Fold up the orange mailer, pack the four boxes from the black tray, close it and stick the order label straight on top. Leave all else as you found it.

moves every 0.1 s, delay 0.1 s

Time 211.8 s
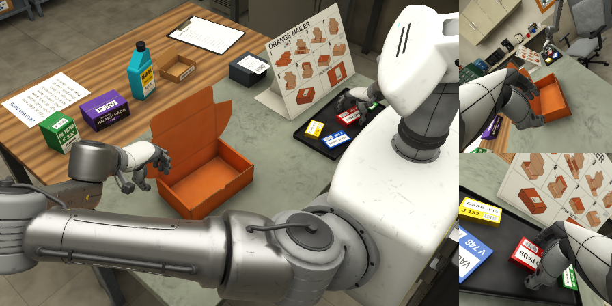C547 R611766549500600500443500582078t511504634i526598635m506598635r489543571e666656480 L453704423510599514443517420044t514479634i525419635m506419635r489419631e429612325

Ri500495500
Rt501503500i500495500m500495500
Rt501504500i500495500m500495500
Ri500495500m500495500
Rt501504500i500495500m500495500
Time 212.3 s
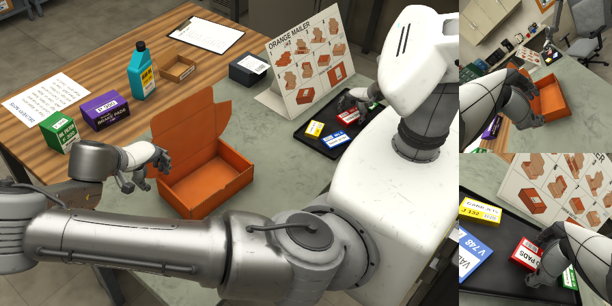C547 R611766549500600500443500582064t512509634i526589635m506590635r489543571e666656480 L453704423510599514443517420044t514479634i525419635m506419635r489419631e429612325

Rt501504500i500495500m500495500
Rt501504500i500495500m500495500
Rt501504500i500501500m500495500
Rt500501500i500499500m500499500
Rt500507500i499496500m500497499r500501499
Rt501514498i499493499m500494498r500500497
Rt501518498i499491499m500491498r500500497
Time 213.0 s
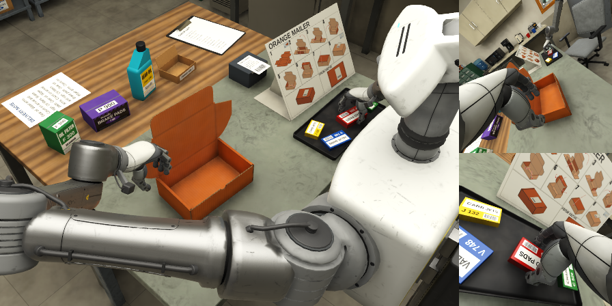C547 R611766549500600500443500582055t512513634i526584635m506585636r489543571e666656480 L453704423510599514443517420044t514479634i525419635m506419635r489419631e429612325

Rt501517498m500492498r500500497
Rt501518498i499490499m500490498r500500497
Rt501518498r500500497
Rt501518498r500501497
Rt501519498r500501497
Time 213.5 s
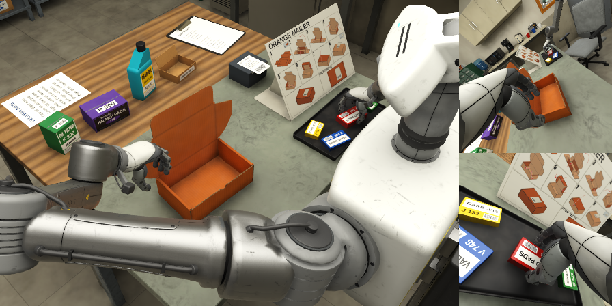C547 R611766549500600500443500582053t513514634i525583635m507583635r489543566e666656480 L453704423510599514443517420044t514479634i525419635m506419635r489419631e429612325

Rt501519498r500501497
Rt501519498i500491499
Rt501519498r500501498
R500493499t501519498
R500484499t501519498r500502499
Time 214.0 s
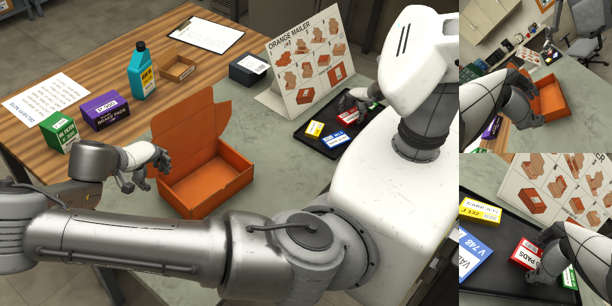C547 R611766549500600500443500582053t513514634i526583636m507583635r489545561e666656480 L453704423510599514443517420044t514479634i525419635m506419635r489419631e429612325

R501470499t501519497
R501456498t501519497
R495449495t501519497
R486451490500499500500t501518498
R475462484500498500500t501518498
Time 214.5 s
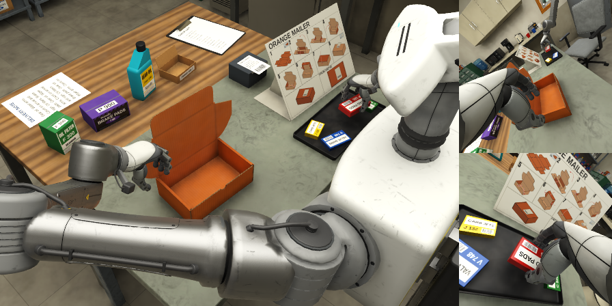C547 R610749549500600500443500582053t513514634i526583636m507584635r489547560e667638483 L453704423510599514443517420044t514479634i525419635m506419635r489419631e429612325

R465477477t501518498
R459489473500498500500t501519498
R458496471500498500500t501519498
R458499469499498500500t501519497
R457499469499497500500t501519497
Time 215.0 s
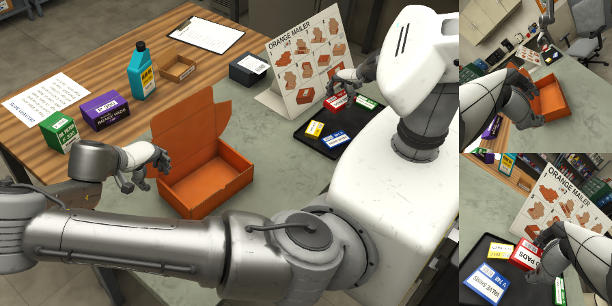C547 R590738537500600500440500580053t513514634i526583636m507583635r489547560e660625488 L453705423510599514443517420044t514479634i525419635m506419635r489419631e429612325

R456498470500497500500t501519497
R455498471501498500500t501519498
R455499470500498500500t501519498
R455499470500498500500t501519498
R455498470500497501500t501519497
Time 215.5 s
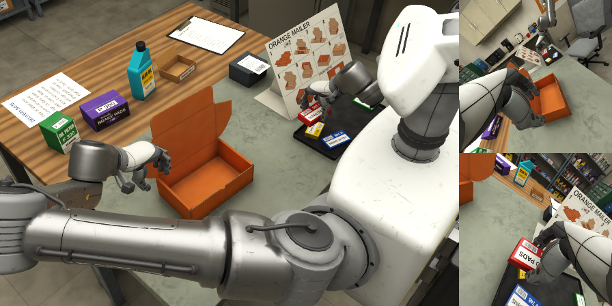C547 R567738521501600500437501578053t513514634i526583636m507583635r489547560e652634493 L453704423510599514443517420044t514479634i525419635m506419635r489419631e429612325

R456498471t501519497
R456499471500498500500t501519497
R455498470501498500500t501519498e464526513
R455498470501497500500t501519498
R455498471t501519498
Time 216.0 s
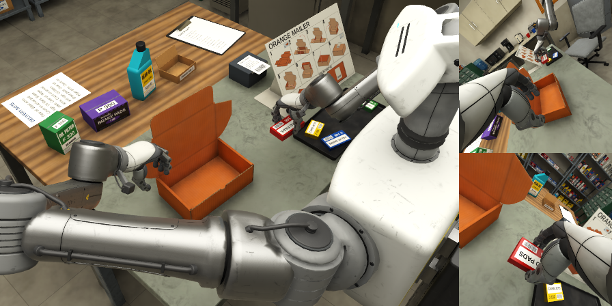C547 R542739505500600500434500575053t513514634i526583636m507583635r489547560e638648500 L453704423510599514443517420044t514479634i525419635m506419635r489419631e429612325

R456499471500498500500t501519497
R457499470500498500500t501519497e455524505
R457499470500498500500t501519497e452522503
R456498471500497500500t501519497e451519501
R455498472t501519497e451519498
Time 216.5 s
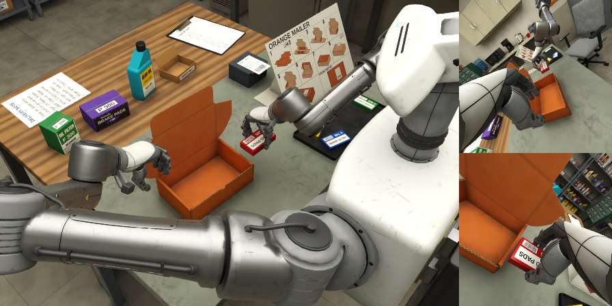C547 R518739489501600500431500572053t513514634i526583636m507583635r489547560e614662503 L453704423510599514443517420044t514479634i525419635m506419635r489419631e429612325

R456498471500498501500t501519498e449518494
R456498471500498501500t501519498e451516492
R457499471500498500500t501519498e451514490
R457499471501497500500t501519497e451512487
R457498471t501519497e451510485
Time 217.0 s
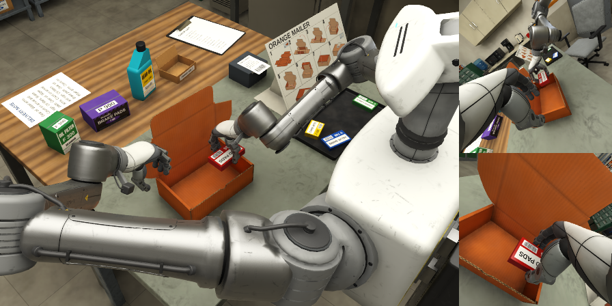C547 R493739473501600500428501570053t513514634i526583636m507583635r489547560e588671499 L453704423510599514443517420044t514479634i525419635m506419635r489419631e429612325

R457498471500498501500t501519497e453509482
R456498471500498501500t501519497e454507480
R467498478500498501500t501519497e464504483
R486498489t501519497
R499498498t501519498
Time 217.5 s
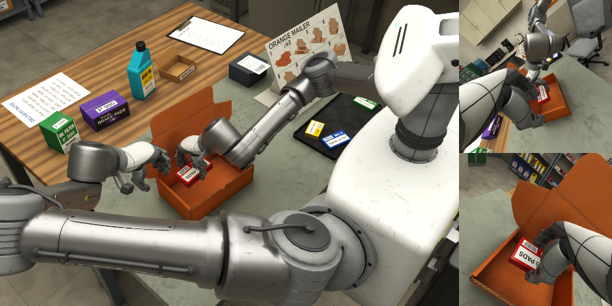C547 R470739458501600500425501567053t513514634i526583636m507584635r489547560e563675490 L452705423510598514443517420044t514479634i525419635m506419635r489419631e429612325

Rt501519498
Rt501519498
Rt501519497
Rt501519497
R501499501t501519497
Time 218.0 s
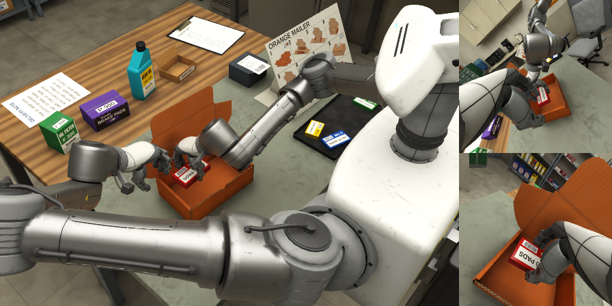C547 R469739458500600500425500566053t513514634i526583636m507583635r489547560e563675489 L453704423510598514443517420044t514479634i525419635m506419635r489419631e429612325

Rt501519497
Rt501519497
Rt501519497
Rt502519497
R502501500t502519498
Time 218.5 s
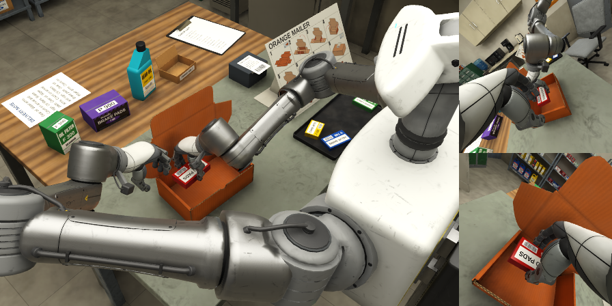C547 R469739458500600500425500566053t513514634i526583636m507584635r489547560e563675490 L453704423510598514443517420044t514479634i525419635m506419635r489419631e429612325

R502514500t502519498
R502528499t502519498
R502534500t502519497e500517490
R501535500t502519497e500516490
R501535499t502519497e500517489
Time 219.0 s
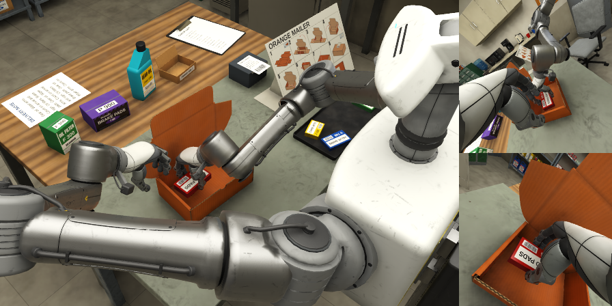C547 R469752458501600500425500566053t513514634i526583636m507584635r489547560e564681487 L453704423510598514443517420044t514479634i525419635m506419635r489419631e429612325

R502533499t502519497e500517488
R502525500t502519497e500513490
R502516500t502519498e500508493
R501506500t502519498
Rt502519498
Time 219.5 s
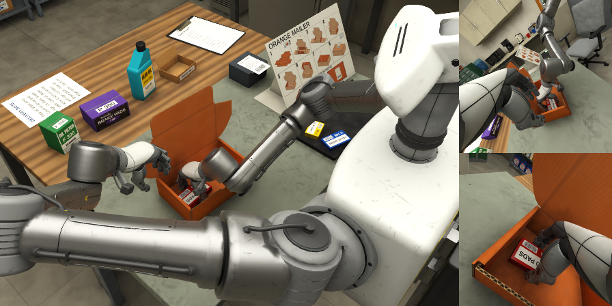C547 R469766458500600500425500566053t513514634i526583636m507583635r489547560e564688482 L453704423510598514443517420044t514479634i525419635m506419635r489419631e429612325

Rt502519497m499491498
Rt502519497
R502499499t501514499i499493499m500493499
Rt500505500i500498500m500498500
R501499500t500499500i500501500m501500500
Rm500501500
Rt500500499i500501500
Rt500499500i500501500m500501500
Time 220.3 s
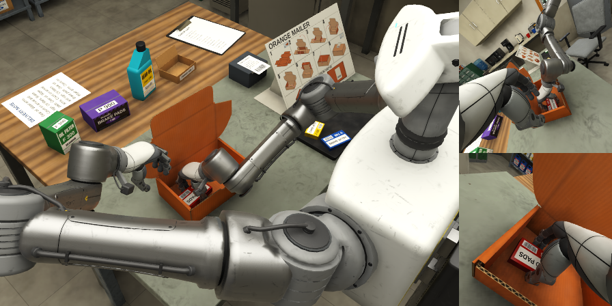C547 R469766458500600500425500566057t512512634i526585636m507585636r489547560e564689481 L453704423510598514443517420044t514479634i525419635m506419635r489419631e429612325

Rt500498500i500503500m500503500
Rt499495500i500508499m500507499r500499503
Rt499493500i500510500m500510500r500497506
Rt499493500i500510500m500510500r500497507
Rt499496500m500506500r500498506
Rt500499500r500500504
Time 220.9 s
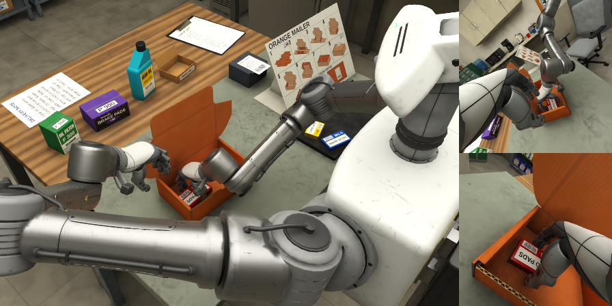C547 R469766458500600500425500566075t511504634i526596636m507596636r489544566e564689481 L453704423510598514443517420044t514479634i525419635m506419635r489419631e429612325

Ri499501500r500500503
hold
R501496500
R501477500
R502457500e498480514
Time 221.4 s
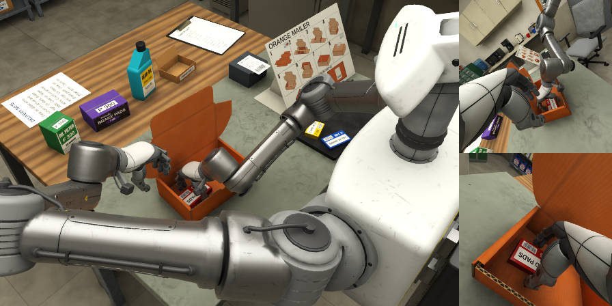C547 R470765458500600500425500566079t511503634i525599636m507598636r489543571e564688482 L452705423510598514443517420044t514479634i525419635m506419635r489419631e429612325

R504448501e499474518
R508449503e502474518
R519456509500501499500e513477519
R532467515500503499500e525481520
R542481520500504500500e535486519
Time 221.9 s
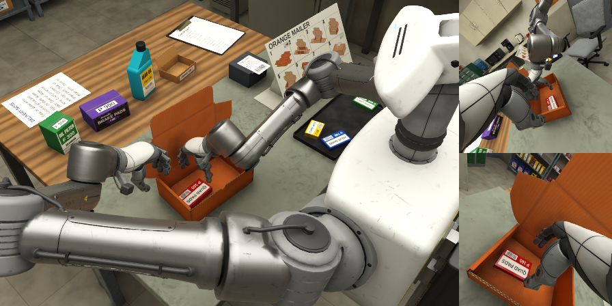C547 R475740461500600500426500567079t511503634i525599636m507598636r489543571e568677491 L452705423510598514443517420044t514479634i525419635m506419635r489419631e429612325

R547493522500503500500e542490517
R549499523500503499500e545492514
R549501522500504499500e546492511
R548500522500504499500e546489509
R548500522500504499500e546487507
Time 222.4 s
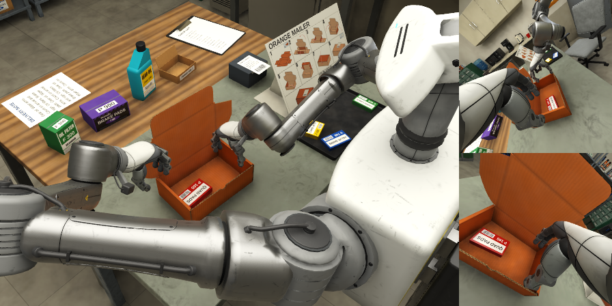C547 R500737473499600500431499572079t511503634i525599636m507598636r489543571e591671500 L453704423510598514443517420044t514479634i525419635m506419635r489419631e429612325

R547501522500504500500e547485505
R547501522500504500500
R548500522500504499500
R548500522500504499500
R547501522499503500500e543475496
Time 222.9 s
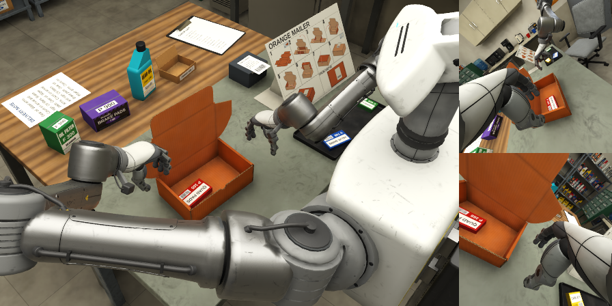C547 R526737486500600500436500577079t511503634i525599636m507598636r489543571e618663502 L453704423510598514443517420044t514479634i525419635m506419635r489419631e429612325

R547501522500503500500e541474494
R547500521500504500500e538473492
R547500521500504500500
R547500522500504500500
R547500522500504500500
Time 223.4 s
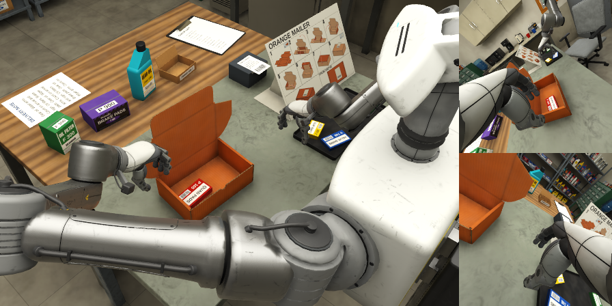C547 R552738499500600500442500581079t511503634i525599636m507598636r489543571e642648498 L453704423510598514443517420044t514479634i525419635m506419635r489419631e429612325

R547500521500504499500
R546500521500504499500
R546500522500504500500
R547500522500503500500
R547500521500503500500
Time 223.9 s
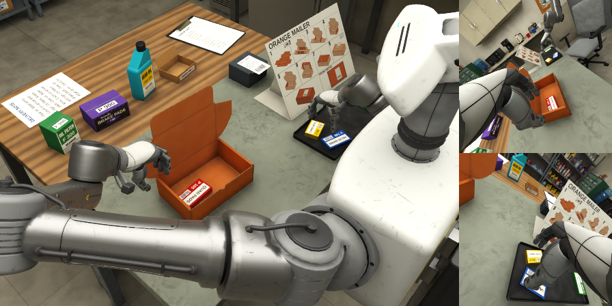C547 R577739512500600500448500585079t511503634i525599636m507598636r489543571e657632490 L453704423510599514443517420044t514479634i525419635m506419635r489419631e429612325

R544500519500504500500
R527499511
R509499503
hold
hold
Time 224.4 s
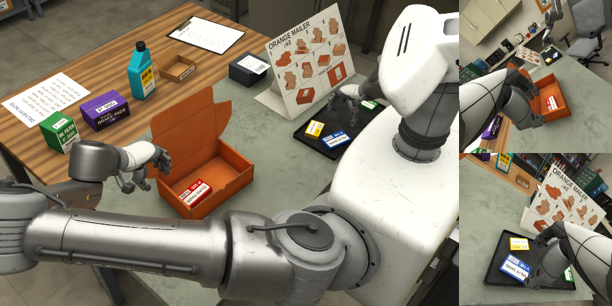C547 R592739519500600500451500587079t511503634i525599636m507598636r489543571e662622486 L453704423510599514443517420044t514479634i525419635m506419635r489419631e429612325

hold
hold
R500498498
R499498498
hold
hold
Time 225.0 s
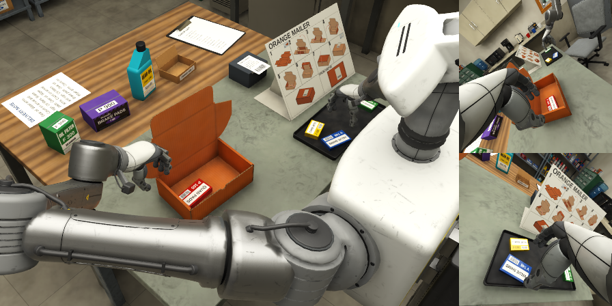C547 R592739518500600500451500587079t511503634i525599636m507598636r489543571e662623486 L453704423510599514443517420044t514479634i525419635m506419635r489419631e429612325

hold
R499513500t501503500i500497500m500497500e496514505
R499527502t501505500i500496500m500495500e494526508
R498533503t501505500i500496500m500495500e493532508
R498533503t501505500i500496500m500495500
R499532501t501504500i500496500
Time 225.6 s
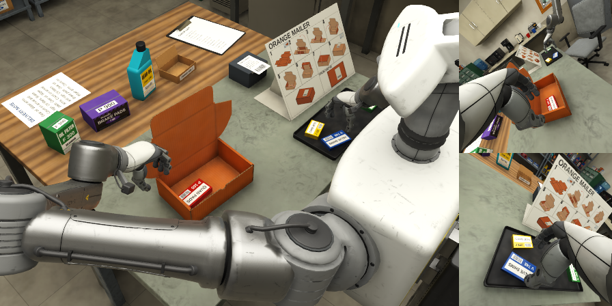C547 R591749520500600500451500587070t512508634i525595636m507594636r489543571e660631488 L453704423510599514443517420044t514479634i525419635m506419635r489419631e429612325

R500530499t500503500i500499500
R500522498t501514499i500494500m500493499r500500498
R500514498t500501500i501500500m500499500r500500501
R500510499i500499500r500500501
R501509499t499494500i500501500
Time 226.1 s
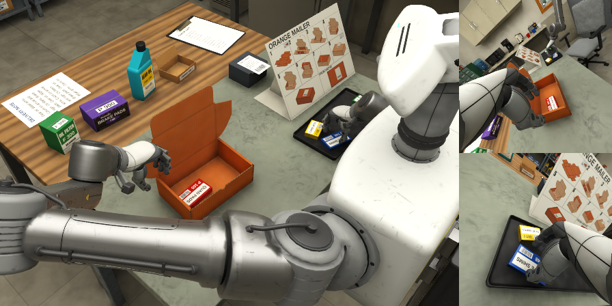C547 R590763520500600500451500587053t513518634i525589636m507587635r489543570e658645489 L453704423510599514443517420044t514479634i525419635m506419635r489419631e429612325

R501509498t499494501
Rt499493501
Rt499492501
Rt499492501
R502507497t498491501
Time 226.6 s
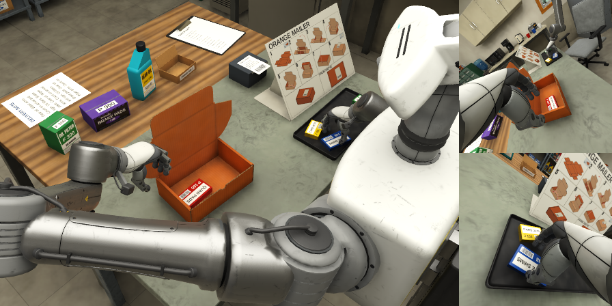C547 R590763521501600499451501587058t513516633i525590636m507589636r489543571e657646489 L453704423510598514443517420044t514479634i525419635m506419635r489419631e429612325

R502502497
R502497498t498491501
R500496501
R499497502t500502500
Rt501505500
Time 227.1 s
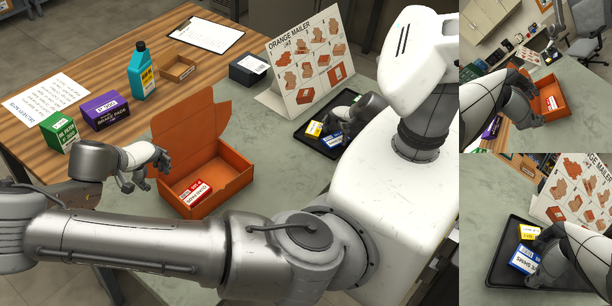C547 R590763521501600499451501587068t511506634i525590636m507589636r489543571e658645489 L453704423510599514443517420044t514479634i525419635m506419635r489419631e429612325

R499499499t501505500
R500502498
R500504499t500502500
R500505499t500503500
R500505499
